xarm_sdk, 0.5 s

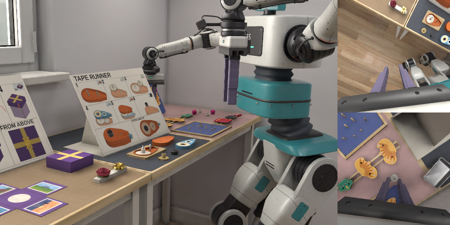R 365 -536 61, 0 0 -100, 100 -2 0, 28. L 339 299 247, 0 0 -100, -20 -98 0, 38. Base. Camera 800 1308 423, -27 -94 -19, -96 27 2
right.set_servo_cartesian([364.7, -535.6, 60.9, 179.8, 0.0, 88.6])
right.set_gripper_position(185)
left.set_servo_cartesian([339.5, 299.2, 246.7, 180.0, 0.0, -11.5])
left.set_gripper_position(253)
base.move(0.0, 0.0, 0.0)

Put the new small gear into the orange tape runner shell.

right.set_servo_cartesian([368.0, -539.7, 22.5, 179.9, 0.0, 89.1])
left.set_servo_cartesian([339.6, 299.1, 246.6, 180.0, 0.0, -11.5])
